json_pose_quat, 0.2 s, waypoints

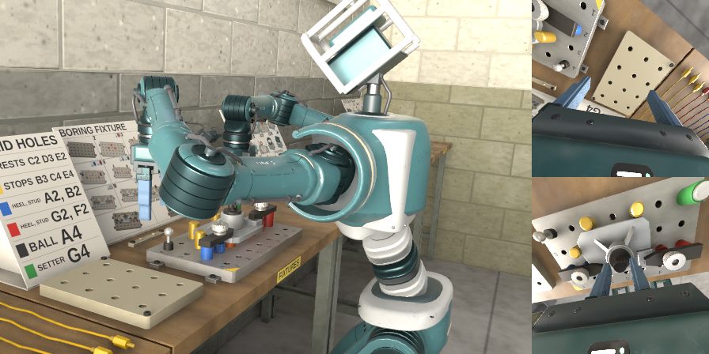R 327 46 128, 0 0 -100, -1 -100 0, 32. L 330 340 166, 0 0 -100, -30 95 0, 100. Base. Camera -266 1133 431, 42 -89 -20, -90 -44 6
{"right": {"position": [0.327, 0.046, 0.128], "rotation": [0.001, -1.000, 0.005, -0.002], "gripper": 0.032}, "left": {"position": [0.330, 0.340, 0.166], "rotation": [0.001, 0.151, -0.988, 0.001], "gripper": 0.100}, "base": [0.000, 0.000, 0.000]}

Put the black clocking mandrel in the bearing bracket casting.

{"right": {"position": [0.326, 0.026, 0.165]}, "left": {"position": [0.330, 0.340, 0.167]}}
